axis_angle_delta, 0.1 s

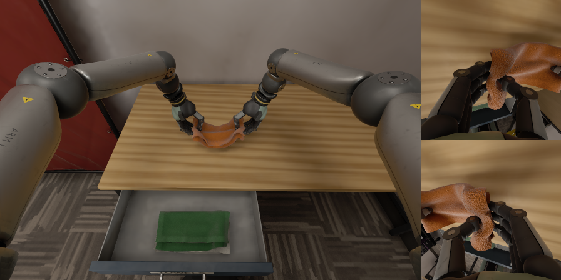R 688 -134 882, -1 33 -94, -1 -94 -33, 8, tips 0 -20 145, 23 -1 146, 0 6 147, -23 1 145. L 685 66 883, 0 -32 -95, 0 -95 32, 8, tips 0 19 145, 23 -1 146, 0 -6 148, -23 -2 146. Base. Head 0 49. Camera 136 -1 1442, 66 0 -75, 0 -100 0

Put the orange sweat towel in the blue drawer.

right position: -0.1 0.1 0.0; rotation: -0.71 0.39 0.59 0.1; gripper: 0.0; thumb: 0.0 2.3 -0.9; index: 0.0 -0.8 -0.4; middle: 0.0 -1.3 -0.5; ring: 0.0 -0.7 -0.3
left position: -0.1 0.1 0.0; rotation: -0.85 0.36 0.40 0.1; gripper: 0.0; thumb: 0.0 -2.3 -1.0; index: 0.0 0.9 -0.5; middle: 0.0 1.5 -0.7; ring: 0.0 0.9 -0.5
base: -4.4 3.7 0.1
head: 0.0 0.1
